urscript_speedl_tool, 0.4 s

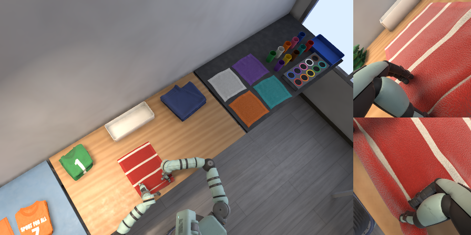R 44 1859 293, 43 69 -58, -54 71 45, 0, tips 14 30 105, 18 42 105, 3 40 105. L -125 1862 228, 6 100 2, 61 -2 -79, 75, tips 13 5 105, 18 -83 105, 3 -83 105. Base. Camera 2662, 5 92 39, 100 -5 0

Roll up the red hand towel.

speedl(in_tool([-0.002, 0.007, -0.002, 0.04, 0.01, 0.01]), a=5) # right
rq_move(255) # right
set_thumb([0.000, 0.000, 0.000]) # right
set_index([0.000, 0.000, 0.000]) # right
set_middle([0.000, 0.000, 0.000]) # right
speedl(in_tool([0.000, 0.000, 0.000, 0.00, 0.00, 0.00]), a=5) # left
rq_move(63) # left
set_thumb([0.000, 0.000, 0.000]) # left
set_index([0.000, 0.000, 0.000]) # left
set_middle([0.000, 0.000, 0.000]) # left
set_base([0.000, 0.000, 0.000])
